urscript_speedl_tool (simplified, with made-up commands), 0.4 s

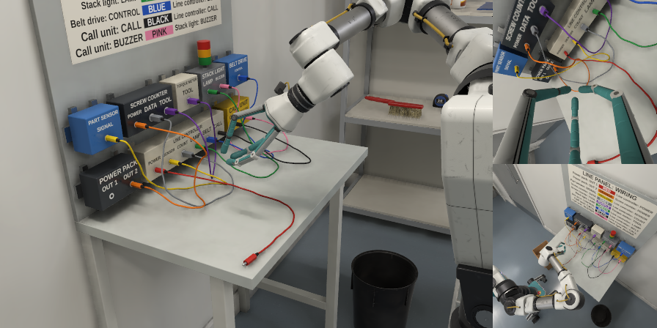R -52 437 1025, -72 66 22, 63 75 -19, 18, tips 0 -16 200, 13 8 200, -14 8 200. Base. Camera 584, -2 41 91, 100 4 0

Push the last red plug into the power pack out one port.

speedl(in_tool([-0.115, -0.017, -0.082, -0.08, -0.52, -0.48]), a=5)
rq_move(228)
set_thumb([0.000, 0.000, 0.000])
set_index([0.000, 0.000, 0.000])
set_middle([0.000, 0.000, 0.000])
set_base([0.000, 0.000, 0.000])
